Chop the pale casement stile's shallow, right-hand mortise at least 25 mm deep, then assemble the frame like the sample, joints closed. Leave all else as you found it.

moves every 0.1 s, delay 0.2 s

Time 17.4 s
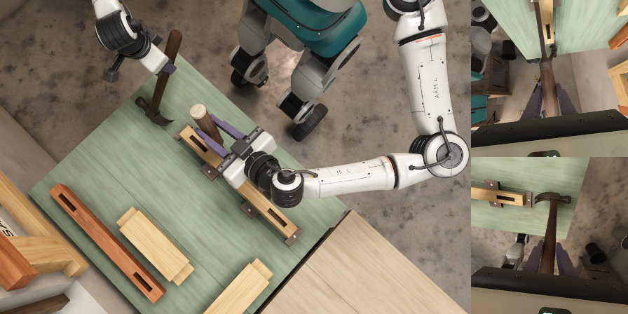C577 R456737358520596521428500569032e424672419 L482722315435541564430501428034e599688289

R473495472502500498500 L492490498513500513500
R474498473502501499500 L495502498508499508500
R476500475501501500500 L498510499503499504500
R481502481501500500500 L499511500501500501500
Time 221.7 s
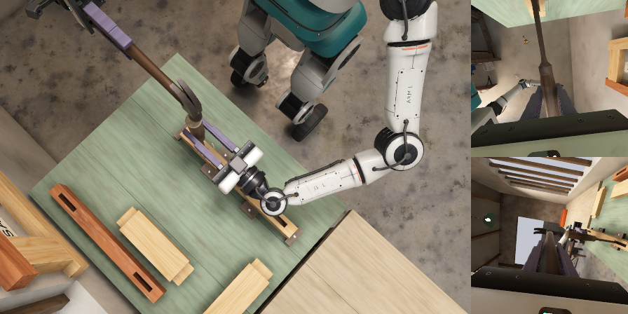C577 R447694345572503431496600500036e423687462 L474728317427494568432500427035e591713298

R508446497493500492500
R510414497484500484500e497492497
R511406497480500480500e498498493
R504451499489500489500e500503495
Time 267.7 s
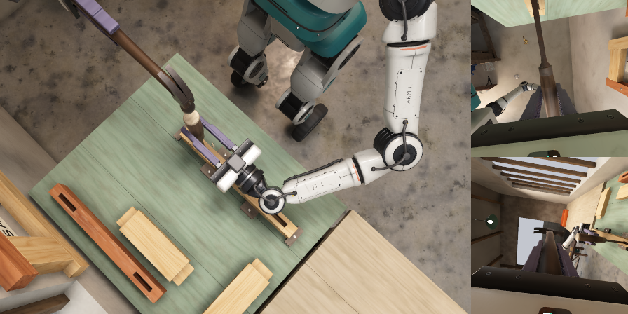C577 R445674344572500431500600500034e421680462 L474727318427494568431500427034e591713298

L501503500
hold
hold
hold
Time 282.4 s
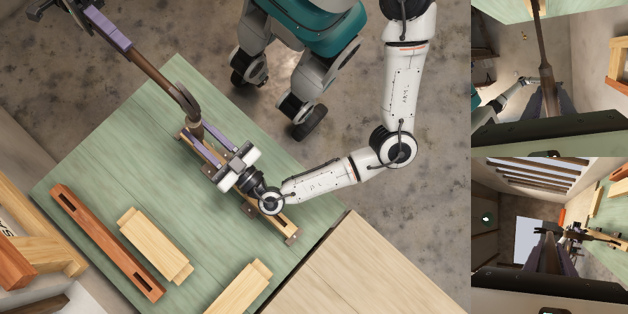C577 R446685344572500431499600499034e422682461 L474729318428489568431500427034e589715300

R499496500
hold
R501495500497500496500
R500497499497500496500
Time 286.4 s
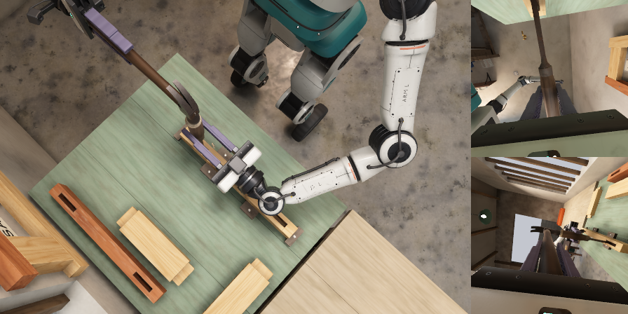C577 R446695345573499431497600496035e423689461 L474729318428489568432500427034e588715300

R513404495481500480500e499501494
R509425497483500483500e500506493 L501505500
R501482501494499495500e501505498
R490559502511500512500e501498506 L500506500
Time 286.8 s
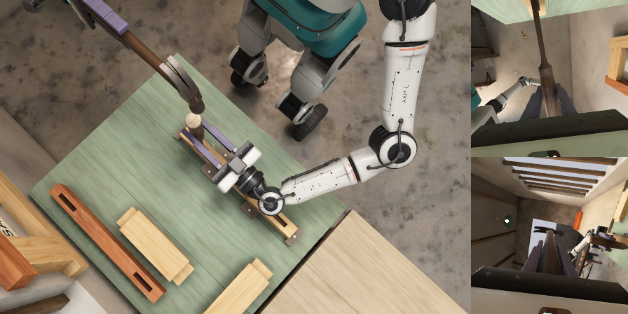C577 R451668343570477432514597482034e422687461 L474729318428488568431500427034e589716300

R480628505526500527500e500494506
R481616506523501523500e500499502
R495528503503500503500e501504501
R502476498502501497500e499494502 L501505500
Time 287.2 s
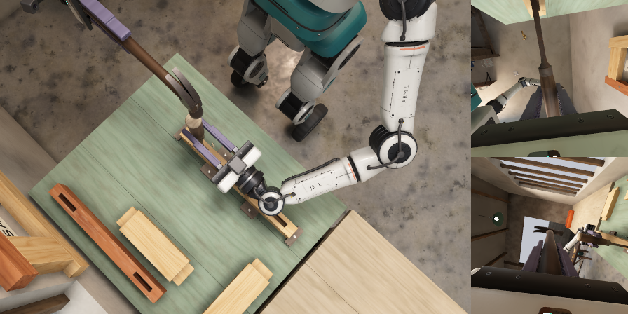C577 R448690344572503431495600499034e422684462 L474729318428488568432500427034e589716300

R501438495503501496500e496480501 L501505499
R500432497501500496500e496479499
R499462499499500497500e498488499
R499490500e499498498
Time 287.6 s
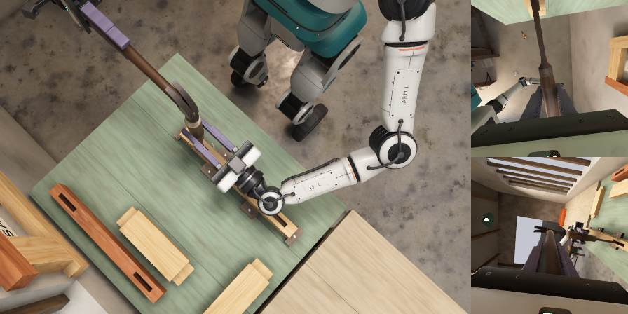C577 R446684344572500431499600499034e422684462 L474729318428488568431500427034e589716300

Re500503499
R500495500
hold
hold
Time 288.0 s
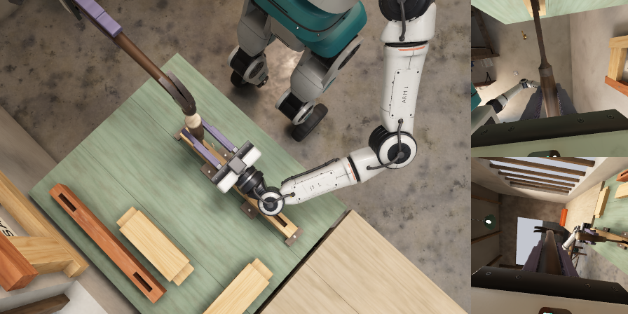C577 R446676344572501431499600501034e421680461 L474729318428488568431500427034e589716300

R500497499497500497500
R500498499
hold
hold
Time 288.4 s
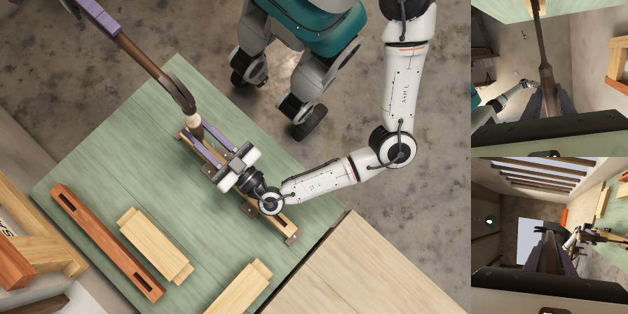C577 R446675344572500431500600500034e421680461 L474729318428488568431500427034e589716300

hold
R513464499482500485500
R523439499471501476500
R514467502
R499525502502500502500
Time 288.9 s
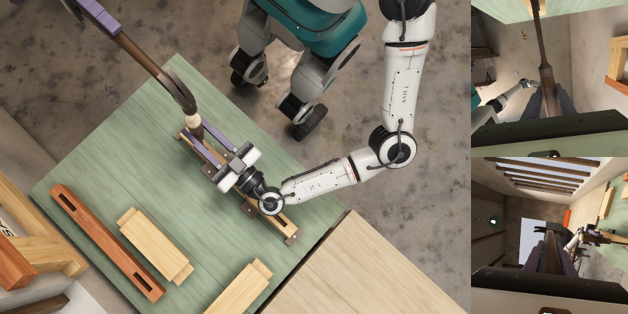C577 R448670343572489431507599491034e422683461 L474729318428488568431500427034e589716300

R485595503519500521500
R478635506527500529500
R488577505515500514500
R501500500500501498500
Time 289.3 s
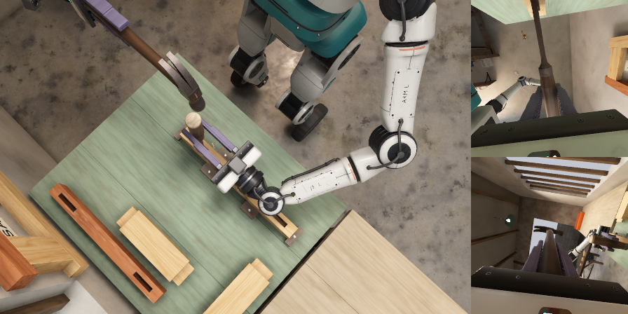C577 R448690345572501431497600497034e423687462 L474729318428488568432500427034e589716300

R507466497497501495500
R510446496493500491500
R512414496484500484500e498493498
R513407497480500480500e498497493
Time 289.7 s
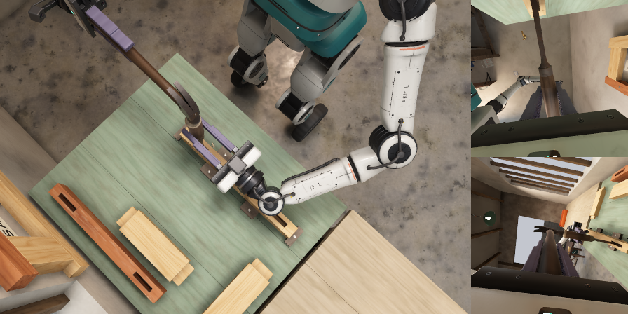C577 R448688345572494431501600493034e423689463 L474729318428488568431500427034e589716300

R506451499489500489500e500503496
R497518501503499503500e501503501
R484597502520500520500e500496505
R478636506527501528500e500496504
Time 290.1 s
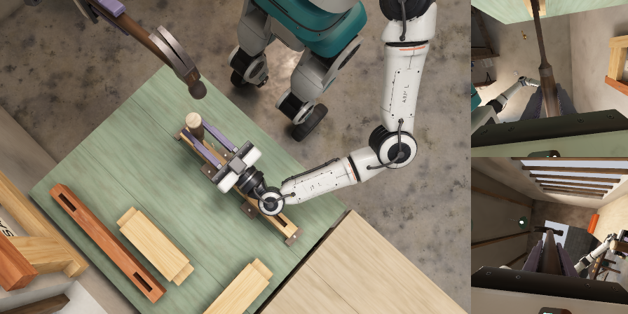C577 R453661344569469434519595475034e423687461 L474729318428488568431500427034e588716300

R488579505514500514500e500500500
R500499500501501498500e501501503
R502453495502501496500e498487503
R499430495502500496500e495477498
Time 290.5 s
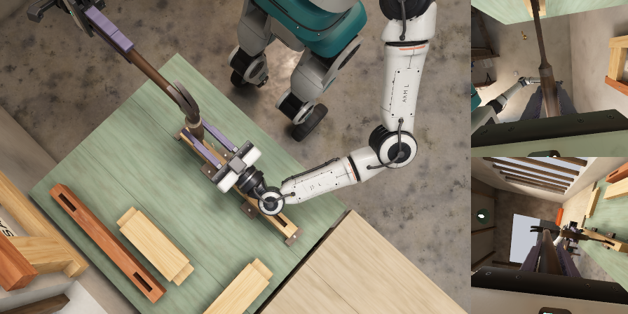C577 R446696346573500431497600496036e423687462 L474729318428489568432500427034e589716300

R498443498499500497500e496482497
R500479500e499496499
R499495499e500502499
R499494499e500502499
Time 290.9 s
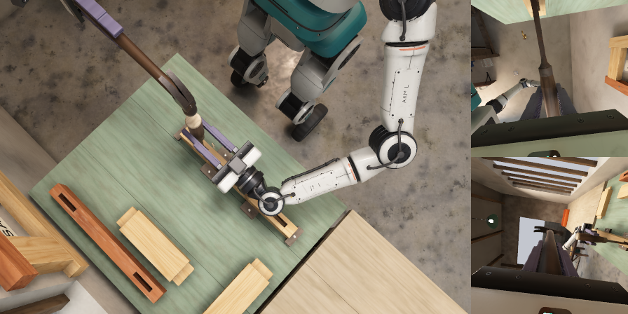C577 R446676344572500431500600500034e421680462 L474729318428488568432500427034e589716300

Re500504498
hold
hold
R513464499483500485500
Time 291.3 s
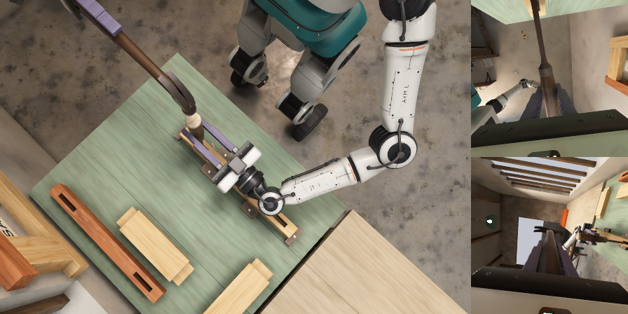C577 R446675344572500431500600500034e421680462 L474729318428488568431500427034e589716300

R523438499471500476500
R514467501
R499525501502500502500
R485595503520501521500
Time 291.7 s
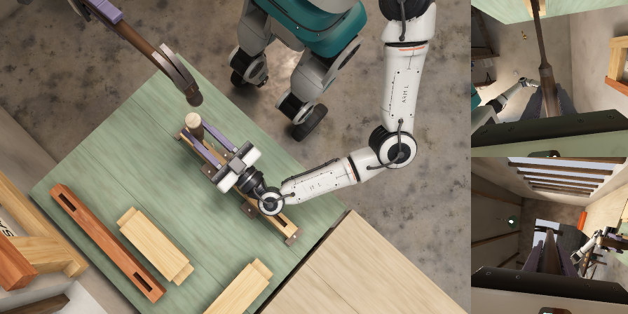C577 R451662344570472434517596478034e422687461 L474729318428488568431500427034e589716300

R479635507527501529500
R488578505515500514500
R501500500500500497500
R507465496497501494500 L501506500
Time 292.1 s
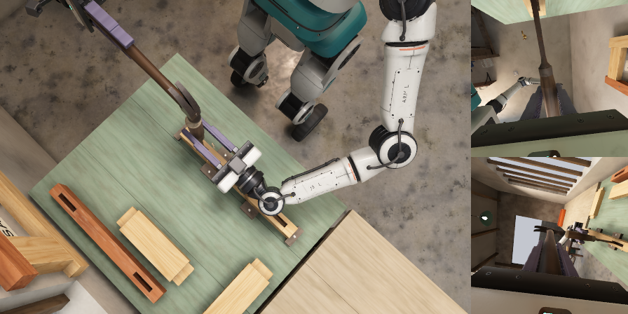C577 R446696346573503431494600498039e423689462 L474729318428489568432500427035e589716300

R510446496493500491500
R512414496484500484500e498494498
R513408497480500480500e499500495
R505451499489500489500e500502496
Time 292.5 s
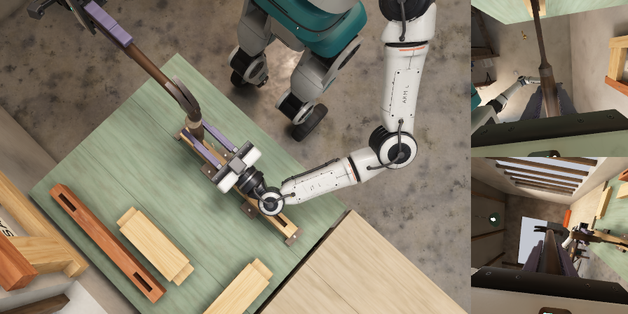C577 R449684345572491431504600491034e423688463 L474729318428488568431500427034e589716300

R496518501503499503500e500500500
R485596502519500520500e500496505 L500506500
R479636505527501528500e500497503
R487578505515500514500e501501502
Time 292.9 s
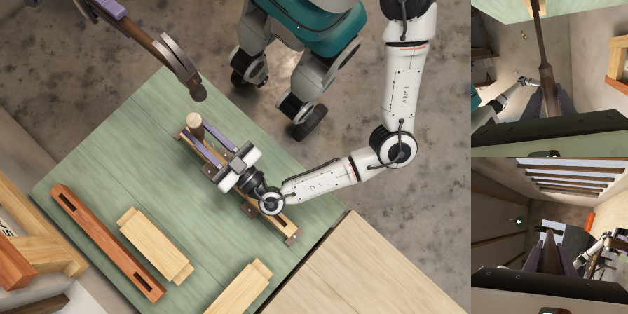C577 R452667344571476433515597481034e423687462 L474729318428488568432500427034e589716300

R499500500503501501500e501501503
R502453495504501499500e497484502
R499431495504500497500
R498443497500500497500 L501505500
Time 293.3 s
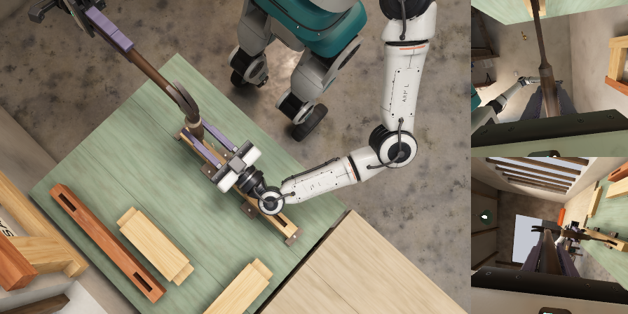C577 R447694346573500431497600497034e423688462 L474729318428489568432500427034e589716300

R499479500
hold
R500495499496500496500
hold
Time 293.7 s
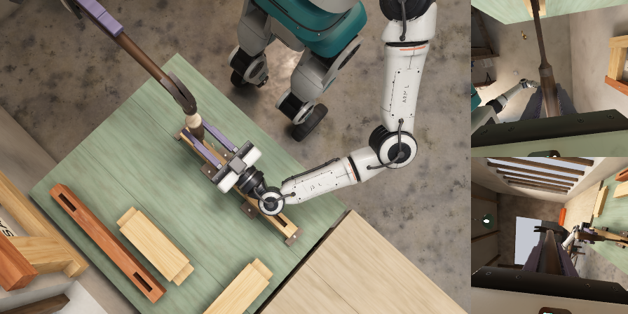C577 R446676344572504431498600503034e421680462 L474729318428488568432500427034e589716300

R500497500496500496500
hold
L501506500
R502492499495500495500
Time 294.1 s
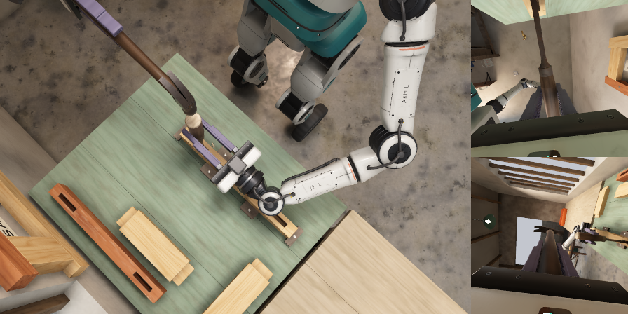C577 R446676344572502431499600501034e421681462 L474729318428488568431500427034e589716300

R513464498482500485500
R521443500472501477500
R512471502
R499524502501499502500
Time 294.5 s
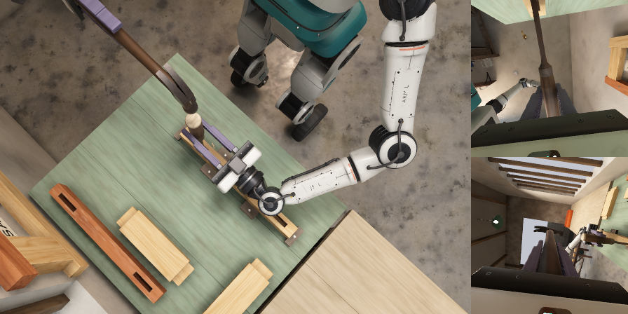C577 R450665344571480432513598484034e423688462 L474729318428488568431500427034e589716300

R486595502519499521500
R479635505527501529500e498489503
R487578505515501514500e499494502
R500500501500501498500e500499502 L501505500
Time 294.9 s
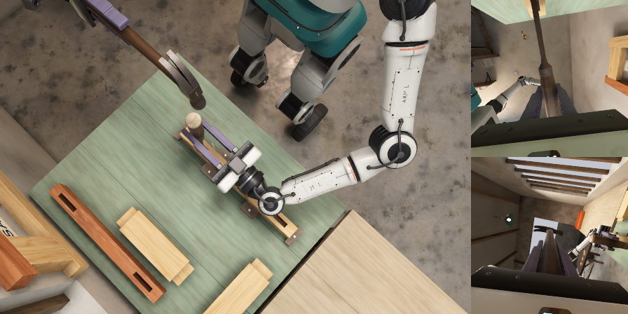C577 R449680345572490432504599490034e423688462 L474729318428488568431500427034e588716300

R507466497497501495500e500496505
R510446496493500492500e499495502
R512414496484500484500e499498497
R512406497481500479500e500505494
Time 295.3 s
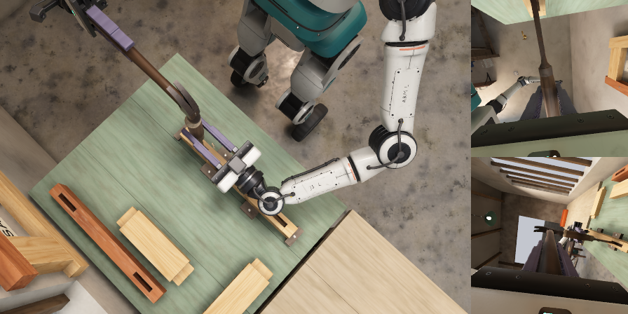C577 R448688345572494431502600493034e423687463 L474729318428488568431500427034e589716300

R505450499489500488500e501507496
R497519501502499503500e501502502
R486597502519500520500e500496505 L500506500
R479636505527501528500e500497503
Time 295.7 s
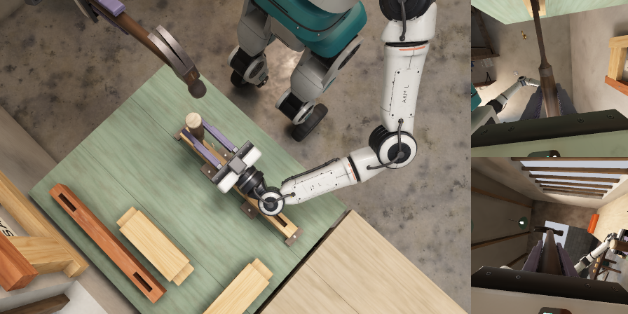C577 R452661344568469434520595476034e423688462 L474729318428488568432500427034e588716300

R487578505515500514500e500501499
R499499500501501499500e500500501
R502452495502501497500e497485502
R499429495503500496500e495477499
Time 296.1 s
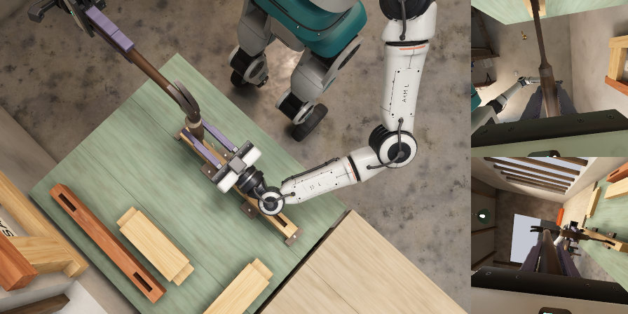C577 R446697346573501432496600497039e423688462 L474729318428489568432500427034e588716300

R498443497500500497500e497483499
R499480499e499495499
Re500500500 L500505500
Re501505500
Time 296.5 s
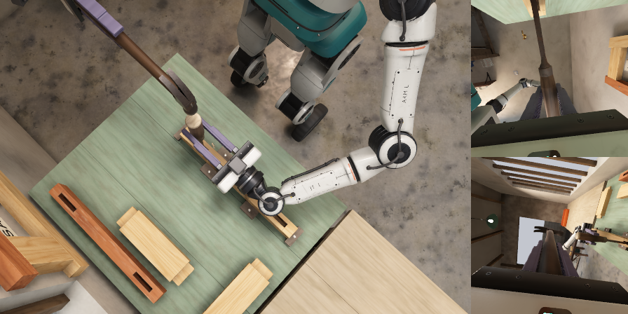C577 R447676344572501431500600500034e421680462 L474729318428488568432500427034e588716300

R501495500
L501506500
R500497500497500497500
hold
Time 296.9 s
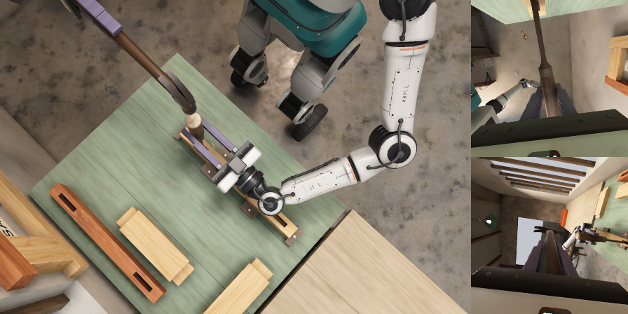C577 R446676344572501431499600501034e421681462 L474729318428488568431500427034e588716300

R507480498489500491500
R519447497475500479500
R518451498476500479500
R505494500492500493500 L501505500
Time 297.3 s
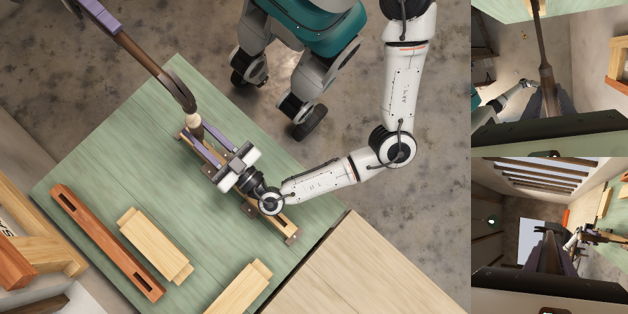C577 R449669344571487431508599490034e422686462 L474729318428488568431500427034e588716300

R491560502511500512500
R481627505526500528500 L500506500
R482615506523501523500
R495527503503500503500
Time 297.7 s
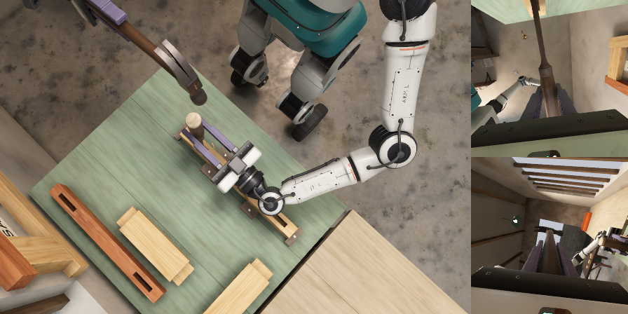C577 R451673344571482432510598484034e423688462 L474729318428488568432500427034e588716300

R505482499499501496500
R508456496497501494500e497486504 L501502499
R512427496489500488500e497488501 L501503500
R513404496481500481500e499500495
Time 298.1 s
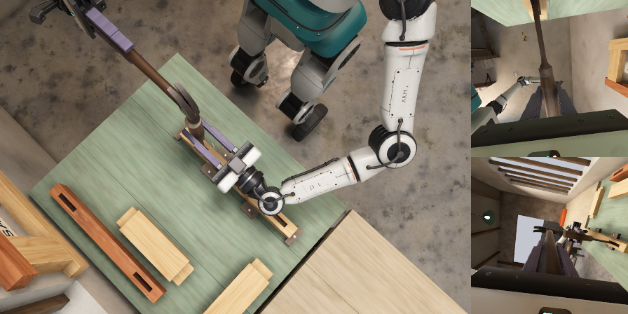C577 R447694345572497431499600495034e424690462 L474731318428489568432501427034e588716300

R509424498483500483500e500505494 L500504500
R501481501494499494500e501505498 L500505500
R491559501511500511500e501500505
R480629504526500527500e500495505
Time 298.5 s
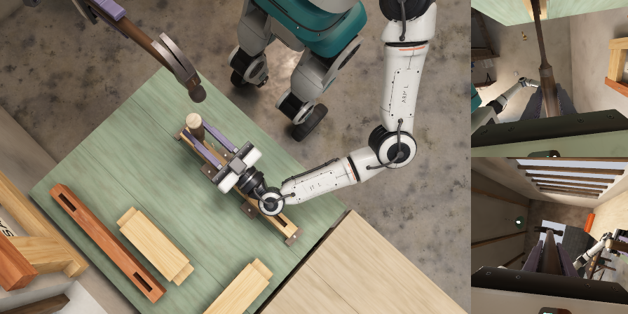C577 R452661344569469434519595476034e423687461 L474731318428489568431500427034e588716301

R481616506523501523500e500499502
R495528503503500503500e501504501
R502474498502501498500e499492503
R500436493503501497500e495478499
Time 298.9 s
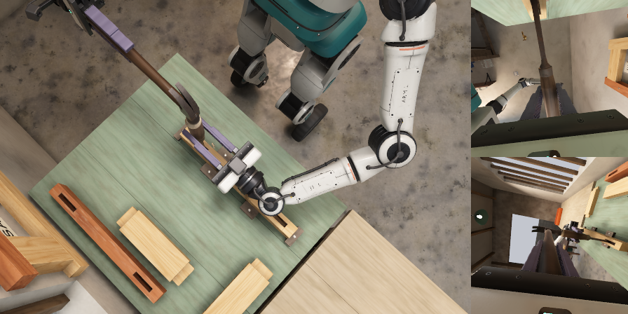C577 R446697346573501431496600497036e423688462 L474731318427489568432500427034e588716301

R499430495500500496500e495478497
R499463499500500498500e498490498
Re500499500
hold
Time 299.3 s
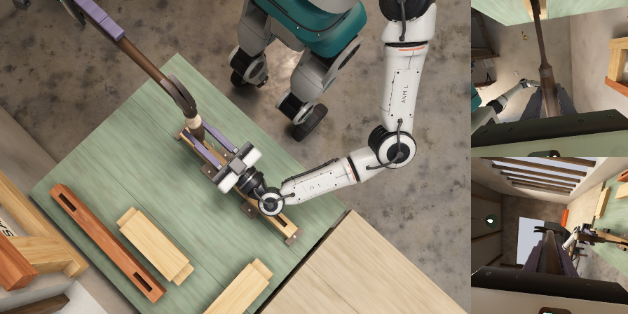C577 R446677344572499431500600499034e421681462 L474731318428488568431500427034e588716301

R500496499496500496500
L500498500
R500497499497500497500 L500493500
L500489500
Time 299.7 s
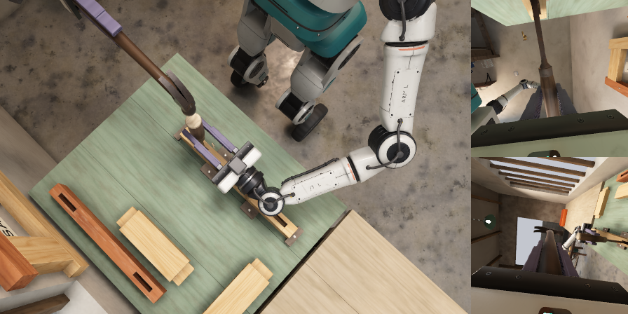C577 R446676344572501431499600501034e421680462 L474731318428489568431500427034e588716301

R501496501497500497500 L500489501
L499492502
L496495504
L496499504
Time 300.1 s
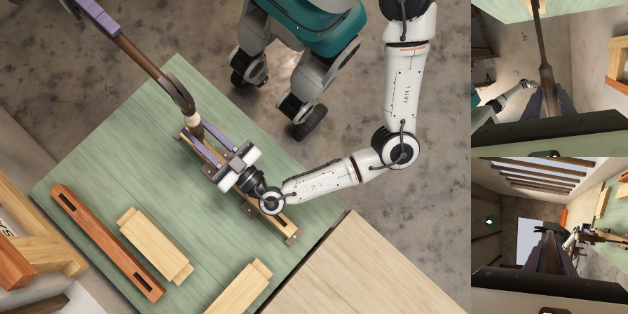C577 R446675344572501431500600501034e421681462 L474728318427490568432500427034e590715300

L498502503
L499503500
L500502500
hold
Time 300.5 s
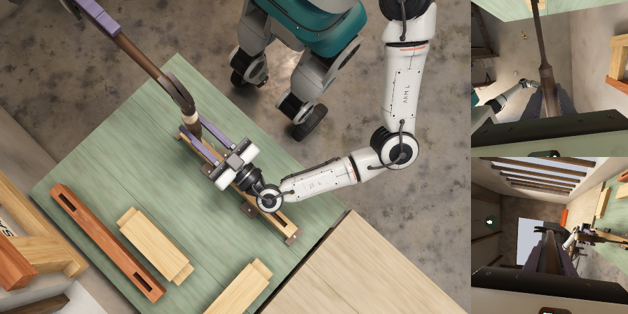C577 R446675344572500431500600501034e421681462 L472727319428489568432500427034e589715300

hold
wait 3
L500501501
L499503501
L499504501
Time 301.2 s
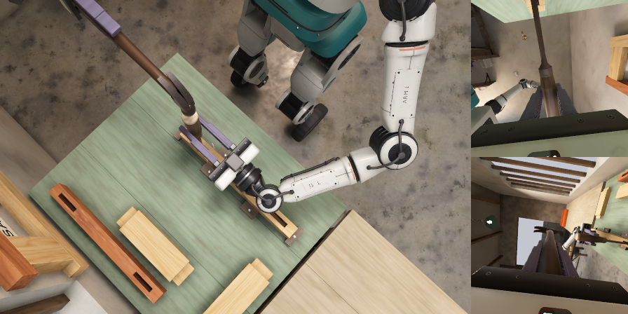C577 R446675344572500431500600501034e421681462 L472728319427489568432500427034e589715300

L500504501
L500505501
L500506501
hold
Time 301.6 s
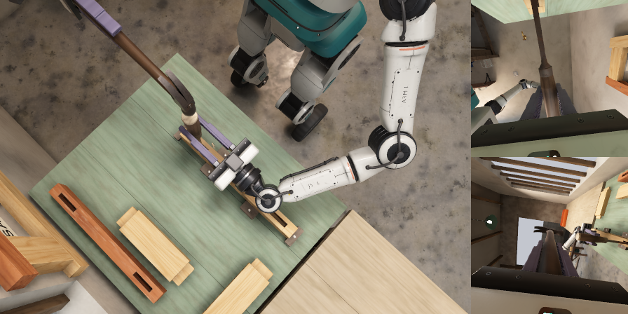C577 R446675344572500431500600500034e421681462 L472728319428489568432500427034e588715300

L500506500500500500500
hold
hold
R509463503482500484500
R514437507469500474500
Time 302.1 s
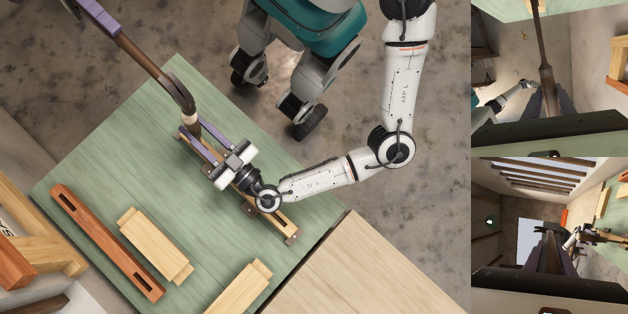C577 R446675344572500431500600500034e421681462 L472728319428489568431500427034e588716300

R506466508480500484500 L501505501
R497524503502500502500
R487594501520500521500
R481635504527501529500e498491501
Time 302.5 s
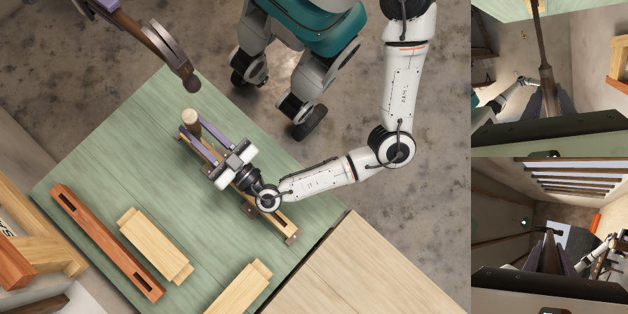C577 R449663346569469434519595476034e423689462 L472728319428489568432500427034e588716300

R488578504514501514500e499496500
R501500501500500498500e500499501
R507465497497500495500e500494505
R509445496493500491500e500495504
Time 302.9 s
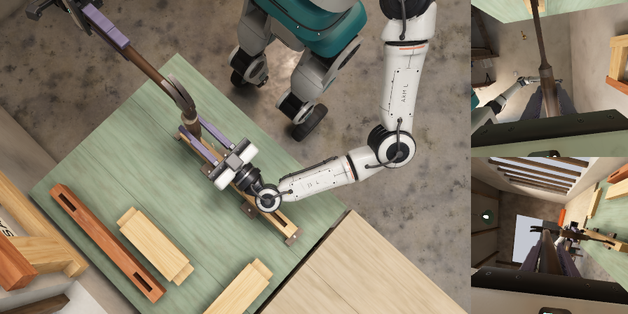C577 R445694348572496431499600494034e423688463 L472728319428489568432500427034e588716300

R511414497484500484500e500499500
R511407499480500480500e500504496
R505451500489500489500e500504497
R497518500503499502500e501502502
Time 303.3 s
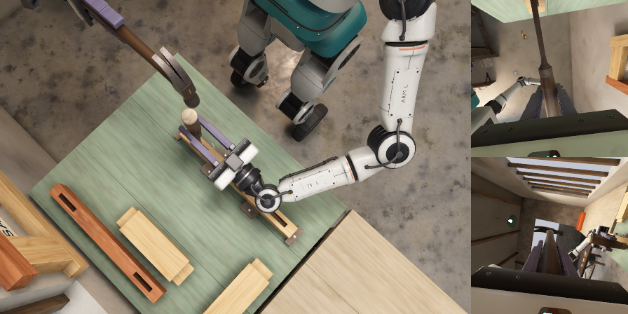C577 R449663346568469434519595475034e423687463 L472728319428488568431500427034e588716300

R486597501520500520500e500497503
R480636504527501528500e500498501
R489579504515500514500e500501499
R501498500501500499500e500500501
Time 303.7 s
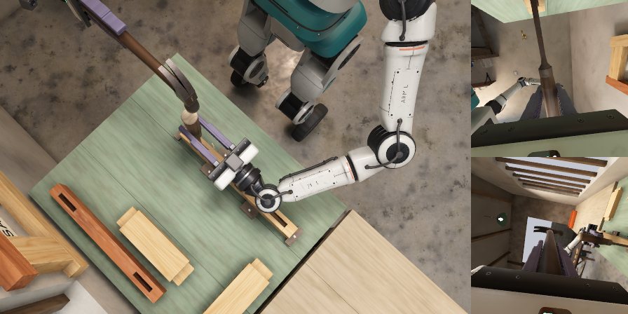C577 R446689347572499431498600496034e423685464 L472728319428488568432500427034e588716300

R502451495502501497500e497485502
R500427494503500497500e495475499
R500441497e496480497
R500478499499500498500e499494499
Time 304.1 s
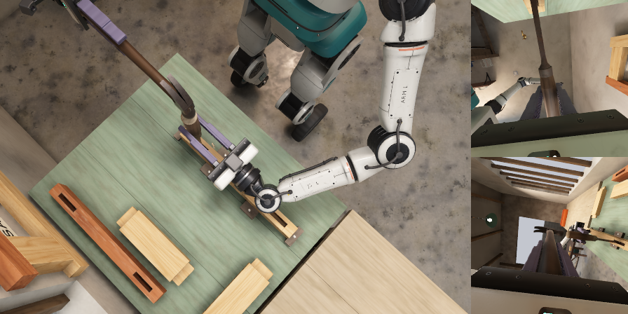C577 R444683346572498431501600498034e423685463 L472728319428488568431500427034e588716300

Re500502499
Re500503499
Re500503499
Re501505501
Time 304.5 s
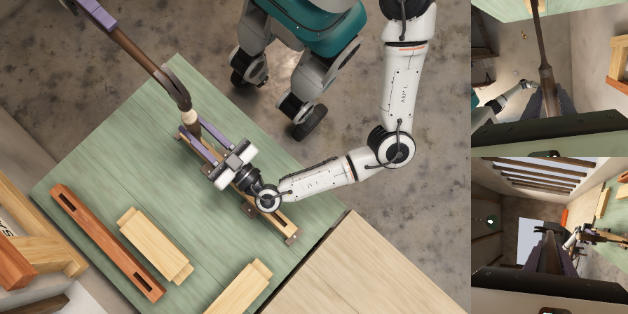C577 R444674346572500431500600500034e421679463 L472728319428489568431500427034e588716300

Re501505501
Re500504498
Re500504498
hold
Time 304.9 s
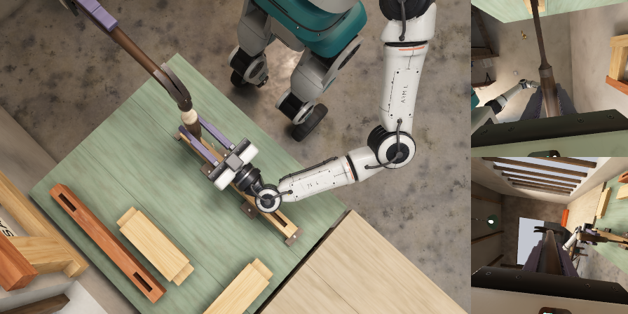C577 R444674346572500431500600500034e421679463 L472728319428488568431500427034e588716300

R502492500495500495500
R512465501482500485500
R518445503472500476500
R510473503482500485500
